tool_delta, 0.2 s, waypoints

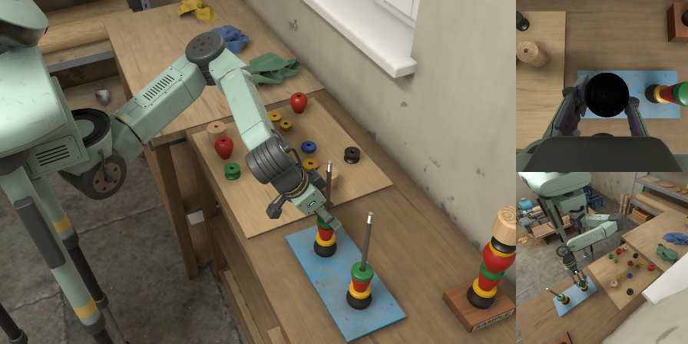R 105 821 736, 49 85 20, 38 0 -92, 44. Base. Camera 953, -4 68 73, 100 6 0

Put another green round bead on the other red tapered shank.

R499500501500500500491 B500500500
